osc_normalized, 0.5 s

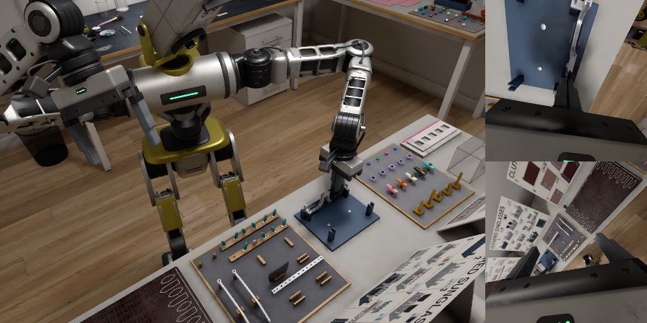R 431 -152 433, 40 19 -90, -36 -87 -34, 110. L 332 351 59, 0 -1 -100, -96 -27 0, 1. Base. Camera 935 -95 799, -72 21 -66, 32 94 -5

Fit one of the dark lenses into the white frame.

[0.000, 0.000, 0.000, 0.000, 0.000, 0.000, -1.00, 0.001, 0.000, -0.001, 0.000, 0.000, 0.000, 0.75, 0.000, 0.000, 0.000]
